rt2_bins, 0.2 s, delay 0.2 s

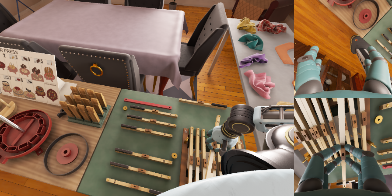R 200 -383 124, 0 -1 -100, 77 64 0, 7, tips 18 -12 131, 19 11 131, -19 12 131, -19 -11 131. L 338 407 371, 0 0 -100, 0 -100 0, 112, tips 19 66 131, 19 -66 131, -19 -66 131, -19 66 131. Base. Camera 119 -31 729, 56 -25 -79, -41 -91 0

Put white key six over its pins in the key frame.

0 119 137 122 129 126 135 255 128 128 128 128 128 128 128 128 128 128 128 128 128 128 128 128 128 128 0 128 128 128 128 128 128 128 128 128 128 128 128 128 128 128
